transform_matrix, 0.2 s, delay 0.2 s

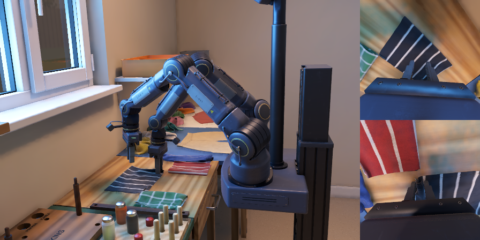R 477 -73 774, 2 2 -100, 4 100 2, 22. L 566 30 861, 7 0 -100, 58 -82 4, 30. Base. Camera -9 1355 1353, 25 -94 -23, -97 -25 -4
right matrix: -0.999 0.037 0.024 0.477 0.037 0.999 0.024 -0.073 -0.023 0.025 -0.999 0.774; gripper: 0.022
left matrix: 0.815 0.575 0.070 0.566 0.577 -0.817 0.000 0.030 0.058 0.040 -0.998 0.861; gripper: 0.030
base: 0.000 0.000 0.000

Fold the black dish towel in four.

right matrix: -0.999 0.036 0.024 0.476 0.037 0.999 0.019 -0.071 -0.023 0.020 -1.000 0.770; gripper: 0.025
left matrix: 0.815 0.575 0.071 0.566 0.577 -0.817 0.000 0.030 0.058 0.040 -0.998 0.861
